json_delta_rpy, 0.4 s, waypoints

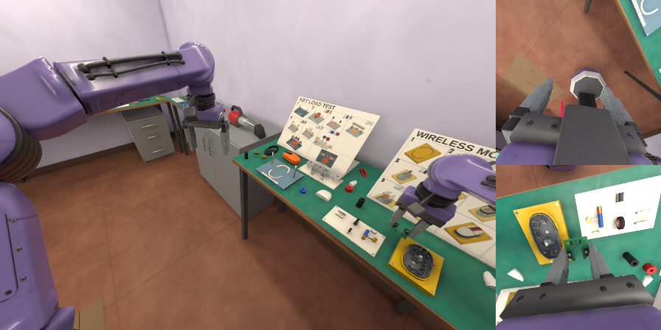R 516 -364 898, 1 0 -100, 62 79 1, 39. L 529 229 1083, 0 0 -100, 0 -100 0, 94. Base. Camera 135 20 1336, 78 18 -59, 22 -97 0

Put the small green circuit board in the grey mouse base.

{"right": {"position": {"x": -34.7, "y": -58.9, "z": -13.6}, "rotation": {"roll": -0.2, "pitch": 0.7, "yaw": 0.1}, "grip": 0.39}, "left": {"position": {"x": -0.8, "y": 1.0, "z": -0.1}}}
